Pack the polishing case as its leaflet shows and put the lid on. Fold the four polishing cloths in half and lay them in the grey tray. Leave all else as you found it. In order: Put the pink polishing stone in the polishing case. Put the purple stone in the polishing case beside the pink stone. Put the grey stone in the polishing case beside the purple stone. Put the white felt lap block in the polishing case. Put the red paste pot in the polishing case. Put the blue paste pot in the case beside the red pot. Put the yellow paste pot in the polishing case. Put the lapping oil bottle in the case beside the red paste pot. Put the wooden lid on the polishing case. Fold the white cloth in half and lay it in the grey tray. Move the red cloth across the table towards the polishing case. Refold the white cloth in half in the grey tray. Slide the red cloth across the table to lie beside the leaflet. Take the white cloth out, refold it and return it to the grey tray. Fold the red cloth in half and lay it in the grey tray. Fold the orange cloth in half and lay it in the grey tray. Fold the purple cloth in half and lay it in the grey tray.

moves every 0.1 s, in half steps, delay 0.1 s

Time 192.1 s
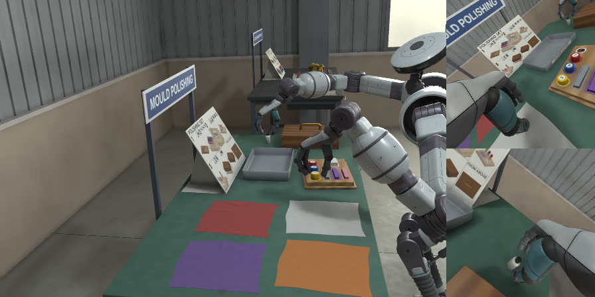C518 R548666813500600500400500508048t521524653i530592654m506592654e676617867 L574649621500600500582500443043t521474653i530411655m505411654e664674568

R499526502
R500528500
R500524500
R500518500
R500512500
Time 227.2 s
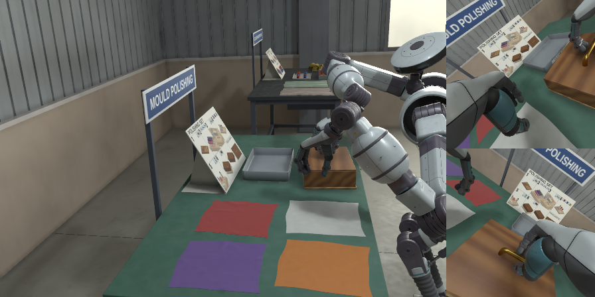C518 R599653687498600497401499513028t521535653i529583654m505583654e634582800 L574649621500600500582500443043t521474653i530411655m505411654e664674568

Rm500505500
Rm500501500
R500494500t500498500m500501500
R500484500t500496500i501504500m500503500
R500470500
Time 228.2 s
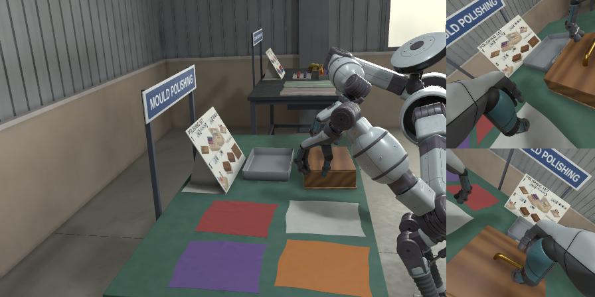C518 R599642689498600497401498514051t521522653i530594654m505594654e637576803 L574650621500600500582500443043t521474653i530411655m505411654e664674568

R500496595500510500500e534500577
R501504600502510501500e536506581
R501506600503510500500e540504579
R502506599503510500500
R502506599503510500500
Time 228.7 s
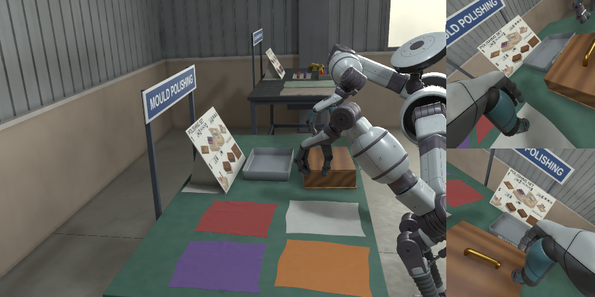C518 R599639711497600497402498521051t521522653i530594654m505594654e646576821 L574649621500600500582500443043t521474653i530411655m505411654e664674568

R502506599503510500500
R501506600503512500500e552506573
R501506600503512500500e556506573
R502504599503510500500e556510566
R502506599503510500500e558516567
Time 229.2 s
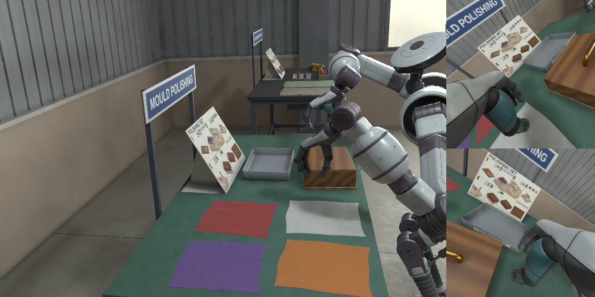C518 R600641736497600499405497530051t521522653i530594654m505594654e658579841 L574649621500600500582500443043t521474653i530411655m505411654e664675568

R501506596502510501500e560514564
R500506590502510501500e558514557
R502504582503508500500e552514548
R501504569503508500500e543514540
R500502556e537510531
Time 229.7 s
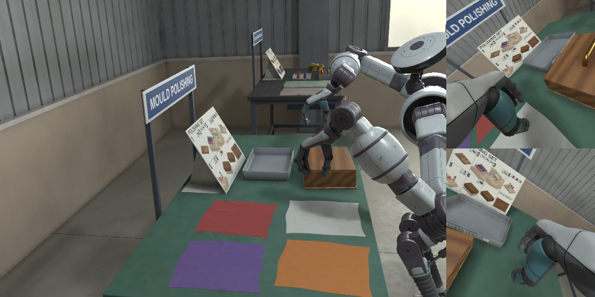C518 R600642760496600500407496537051t521522653i530594654m505594654e673583856 L574649621500600500582500443043t521474653i530411655m505411654e664675568

R500502542500504500500e530506523
R501502527500504500500
hold
R499500502
hold
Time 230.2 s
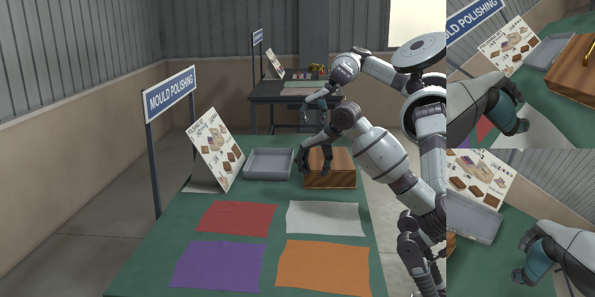C518 R600643769496600501409496541051t521522653i530594654m505594654e679585862 L574649621500600500582500443043t521474653i530411655m505411654e664674568

hold
hold
B500501500
B499504501
B498508502
B497512504
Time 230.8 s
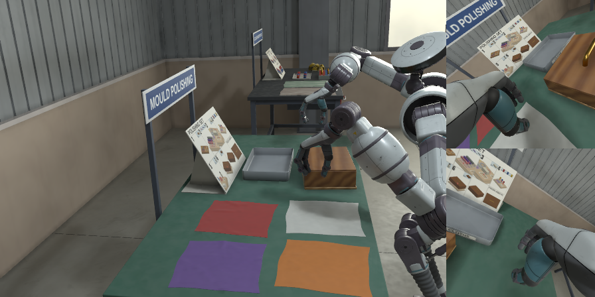C518 R600643769496600501409496541051t521522653i530594654m505594654e679585861 L574649621500600500582500443043t521474653i530411655m505411654e664674567

B496515504
B495517505
B494520505
B494523507
B493526508
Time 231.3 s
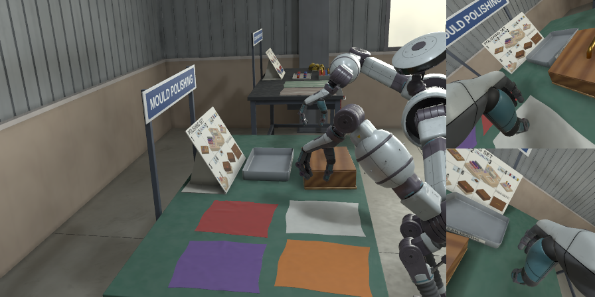C518 R598643759496600501408496540051t521522653i530594654m505594654e675585852 L574649610500600500583500444043t521474653i530411655m505411654e665674558

B493529508
B492531509
B491533509
B490535510
B490537510
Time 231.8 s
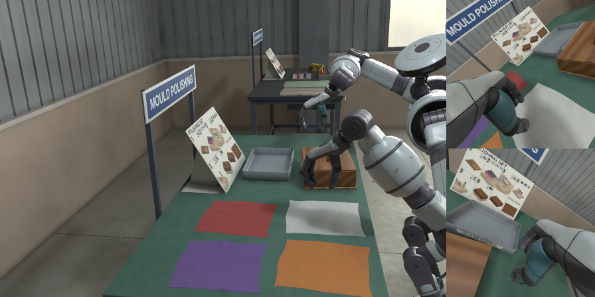C518 R593643740496600501407496537051t521522653i530594654m505594654e669585836 L574649591500600500585500447043t521474653i530411655m505411654e667674541

B490539511
B489540512
B489541512
B488542512
B488543512
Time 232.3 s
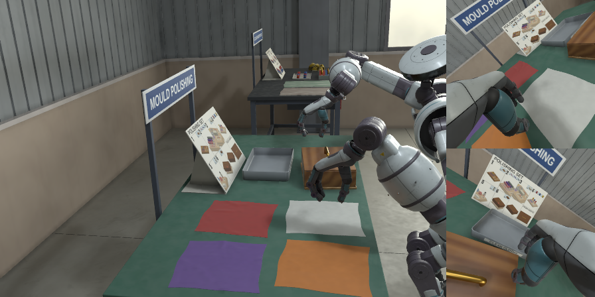C518 R589643714496600501406496533051t521522653i530594654m505594654e661585813 L576650564500600500587500450043t521474653i530411655m505411654e670674519

B488543512
B489543512
B489543512
B488543512
B488542512
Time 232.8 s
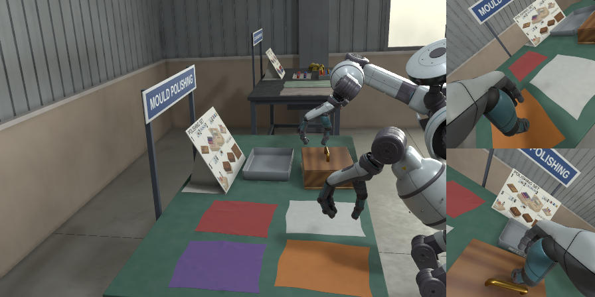C518 R586643686496600500404496529051t521522653i530594654m505594654e653585787 L578649535500600500589500454043t521474653i530411655m505411654e675674494

B489541512
B489540512
B490538511
B490536510
B491534510
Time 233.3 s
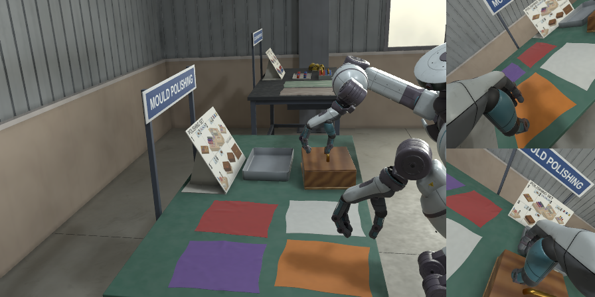C518 R583643658496600500403496525051t521522653i530594654m505594654e646585763 L582650508500600500590500457043t521474653i530411655m505411654e680674471

B491533509
B492531509
B493528508
B493525507
B494522506
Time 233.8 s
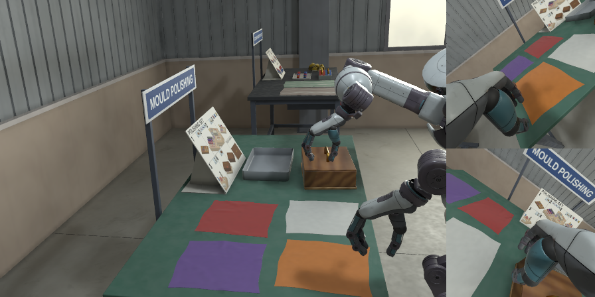C518 R582643637496600500403496522051t521522653i530594654m505594654e642585743 L586650486500600500592500460043t521474653i530411655m505411654e685674452

B495520505
B496517505
B496513504
B497510503
B498507502
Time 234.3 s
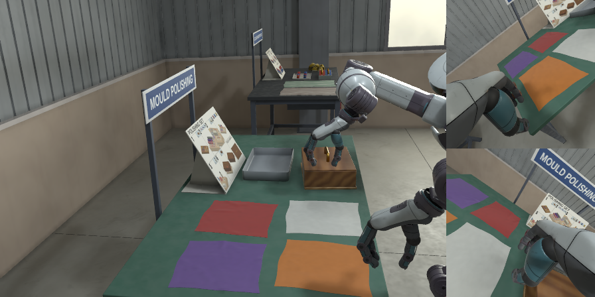C518 R582643624496600500402496521051t521522653i530594654m505594654e640585732 L589650474500600501592500462043t521474653i530411655m505411654e688674442

hold
hold
hold
hold
hold
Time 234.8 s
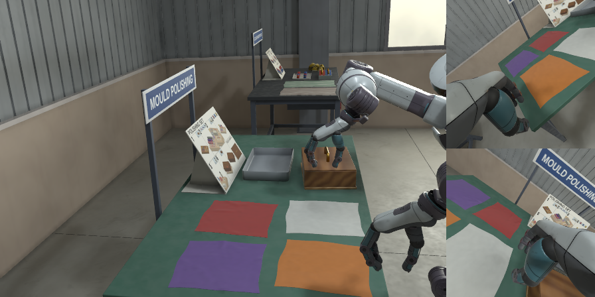C518 R582643622496600500402496520051t521522653i530594654m505594654e639585730 L589649472500600500593500462043t521474653i530411655m505411654e689674440

hold
hold
L499500502
L498500503
L495500507
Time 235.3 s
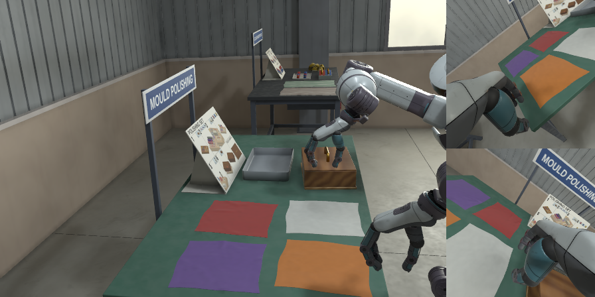C518 R582643622496600500402496520051t521522653i530594654m505594654e639585730 L589649472500600500593500462043t521474653i530411655m505411654e689674440

L493500510e492502501
L492500514503500500500e488504504
L490502518e485506504
L488502521503502500500e486504502
L486502524e481502503
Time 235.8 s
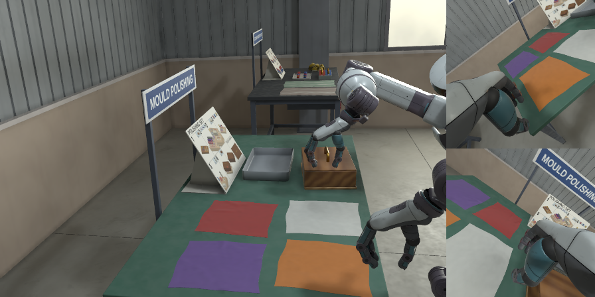C518 R582643622496600500402496520051t521522653i530594654m505594654e639585730 L588650475501600501593500462043t521474653i530411655m505411654e687675440

L483500527502502501500e481502503
L481500531503502500500e475504504
L481500533504502501500e474502506
L479500537e474502506
L479500541504500501500e471502507
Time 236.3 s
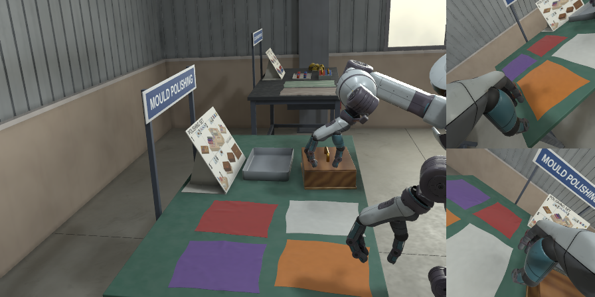C518 R582643622496600500402496520051t521522653i530594654m505594654e640585730 L583650482501600503592501460043t521474653i530411655m505411654e681675441

L477498543504502501500e468500507
L478498546e465500508
L478496548502502501500e465498508
L478496553504502501500e463498508
L477496554e461498510
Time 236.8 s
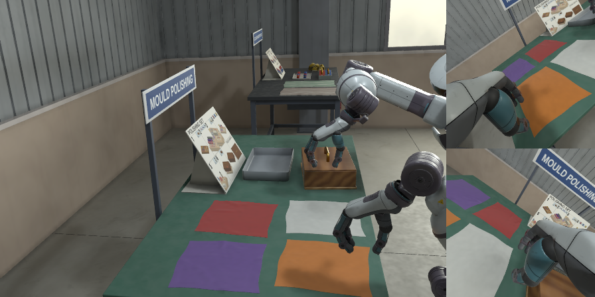C518 R582643622496600500402496520051t521522653i530594654m505594654e639585730 L578649493501600506591502459043t521474653i530411655m505411654e673674442

L478496556504502501500e461498510
L480492557e459494510
L479492558503502500500e457490509
L480492559502502501500e459490510
L482492561503502502500e460490511
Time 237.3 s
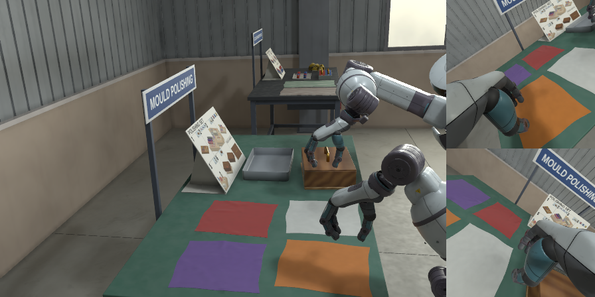C518 R582643622496600500402496520051t521522653i530594654m505594654e639585730 L573648507501600508591502458043t521474653i530411655m505411654e663672444

L484492562e460490511
L484490562503502500500e459486510
L486490561e459482510
L489490561e458482512
L490490559e461482510
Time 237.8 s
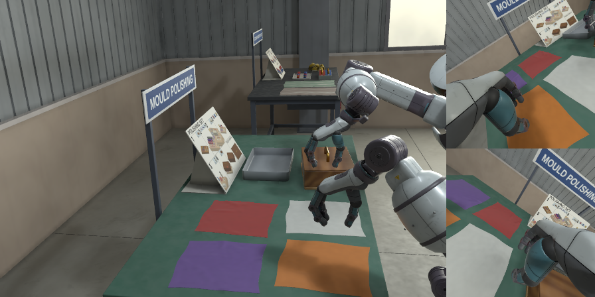C518 R582642622496600500402496520051t521522653i530594654m505594654e639584730 L568646522502600509590502457043t521474653i530411655m505411654e652667447

L490490559500500503500e465480508
L491490558e465474508
L495492555e468474507
L495492553e467470509
L496492551500498500500e468470507
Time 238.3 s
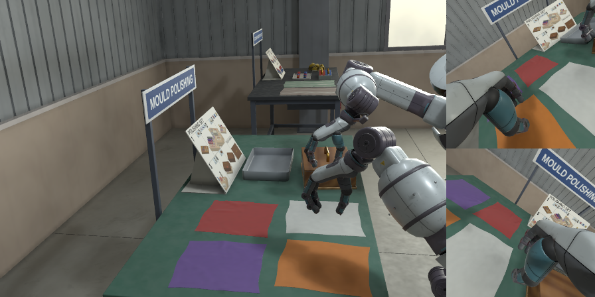C518 R582643622496600500402496520051t521522653i530594654m505594654e639585730 L566643537501600508590503457043t521474653i530411655m505411654e643661449

L497494549499498502500e472468505
L500494546499498502500e476466503
L502496543499498502500e479464502
L501496540499496502500e480464501
L501498537e483462500
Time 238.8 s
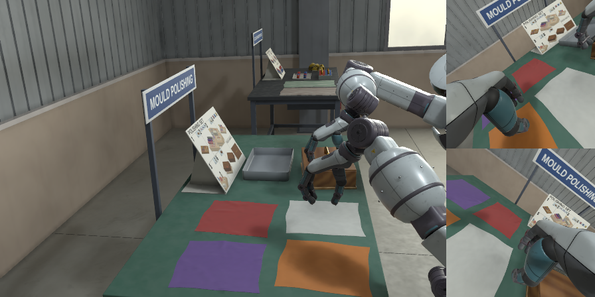C518 R582643622496600500402496520051t521522653i530594654m505594654e639585730 L566642549500600507591502459043t521474653i530411655m505411654e635652450

L501498533499496502500e484462501
L503498531499496502500e487462501
L502500528499496502500e487462501
L503502524499496502500e490464500
L502502521499494502500e491466499
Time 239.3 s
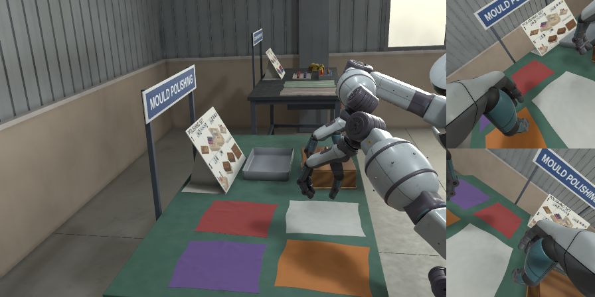C518 R582642622496600500402496520051t521522653i530594654m505594654e639584730 L566642557499600505592503462043t521474653i530411655m505411654e631643451

L502500518499494502500e494462498
L503504517500494500500e496462499
L502502514500494500500e497466498
L504504512499494502500e498472496
L503504510499494502500e498468499
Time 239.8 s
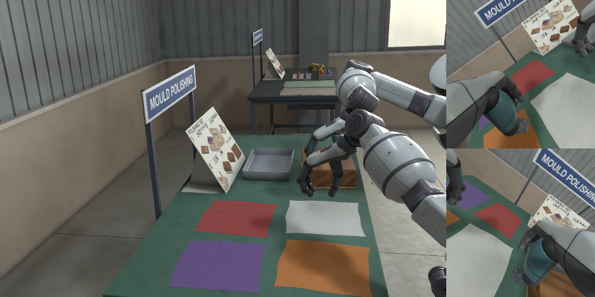C518 R582642622496600500402496520051t521522653i530594654m505594654e640584730 L567642561498600503594503467043t521474653i530411655m505411654e629634451

L501504508499494502500e500470497
L501502506499494502500e501474496
L502504504499494502500e500474500
L503504502500494500500e504472498
L502504501500494500500e504474498
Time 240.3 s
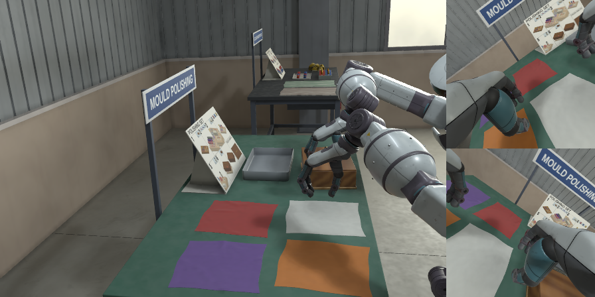C518 R582643622496600500402496520051t521522653i530594654m505594654e639585730 L567643563497600502596503472043t521474653i530411655m505411654e628627451

L502504501e504478498
L500504500499496502500e502484497
L500504500499494502500e501482498
L501504498e503484500
L503502500500496500500e502484501
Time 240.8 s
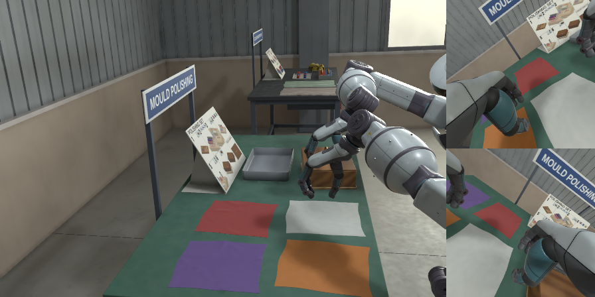C518 R582643622496600500402496520051t521522653i530594654m505594654e639585730 L567645563496600501597504476043t521474653i530411655m505411654e629622450

L503504500500496500500e502490497
L501504498e503488500
L498502499500498500500
L498500499500498500500
L501502498500498500500
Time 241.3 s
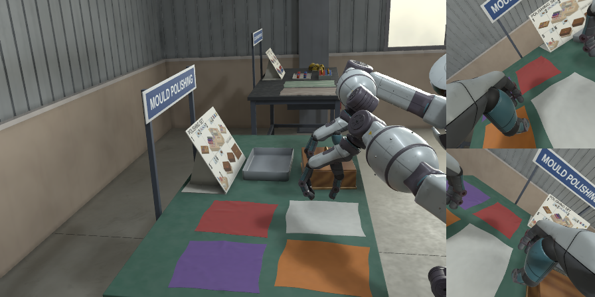C518 R582642622496600500402496520051t521522653i530594654m505594654e640584730 L567645563496600501598504479043t521474653i530411655m505411654e630619450

hold
L500500500e502494497
Le502494497
hold
hold
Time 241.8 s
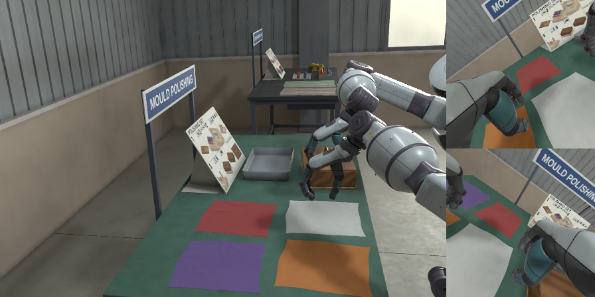C518 R582643622496600500402496520051t521522653i530594654m505594654e639585730 L568646563496600501598504480043t521474653i530411655m505411654e630618449

hold
hold
R500508500 L500508503t500502500i500498500m500498500
R500516500 L503514507t500505500i500495500m500495500
R500528500 L506524512t500504500
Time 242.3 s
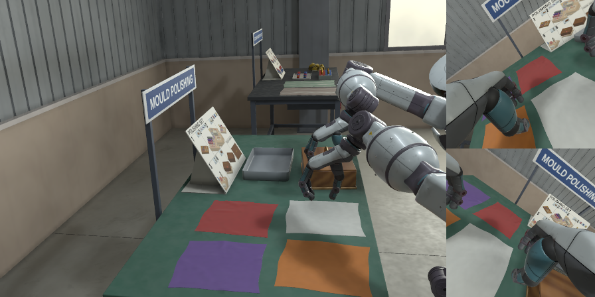C518 R582643622496600500402496520051t521522653i530594654m505594654e639585730 L568646563496600501598504480045t521475653i530410655m505410654e630618449

R498536499 L509530516
R498548499e489518495 L508540520500498500500
R498556499e490520498 L510546524
R497560500502498501500 L510552524
R499564502 L511558522
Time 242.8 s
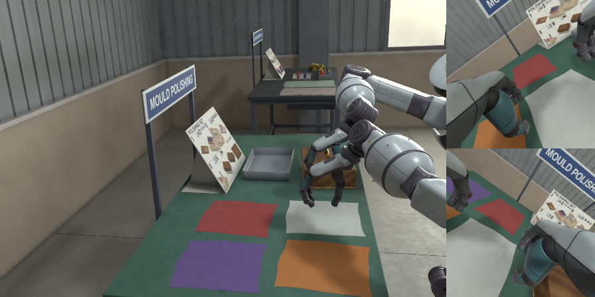C518 R582654622496600500402496520051t521522653i530594654m505594654e637589730 L570655568496600501598504481052t521478653i530406655m505406654e627620451

R498562499 L507560517
R498562499e488530499 L507558515
R500560500 L506556509
R500552500 L504552505
R500546500 L500544503
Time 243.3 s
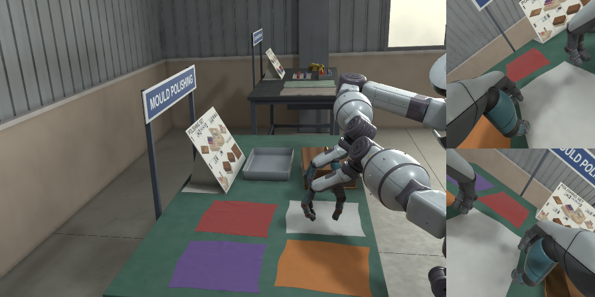C518 R581670622496600501402496519051t521522653i530594654m505594654e634598729 L572670572496600501598504481052t521478653i530406655m505406654e625626453

R500534500 L500534500
R500524500 L500524500
R502516501 L500514500
R500508500 L500506500
hold
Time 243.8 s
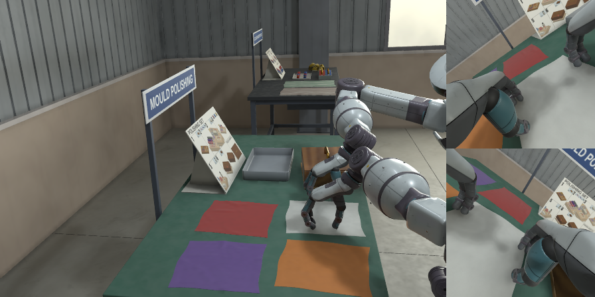C518 R581677622496600501402496519051t521522653i530594654m505594654e633603729 L571677572496600501598504481052t521478653i530406655m505406654e625629453

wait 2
R500502500 L500502500
R500508500500500497500 L500508500500500497500
R500512500 L500512500
R500510500500500497500 L499512502
R500508500 L500508500
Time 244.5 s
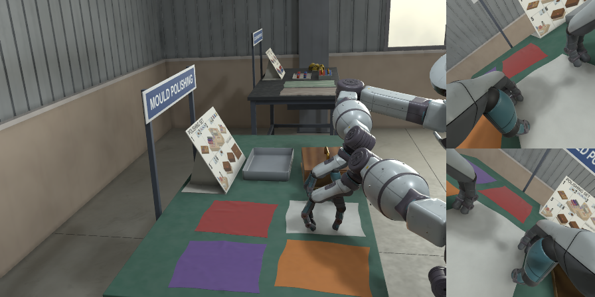C518 R581678622497600501402497519051t521522653i530594654m505594654e632605729 L572678572497600501598503481052t521478653i530406655m505406654e625630453

R500506500 L500508500
hold
Rt501498500 Lt501501500
R499506502t501498501 L498506499
hold
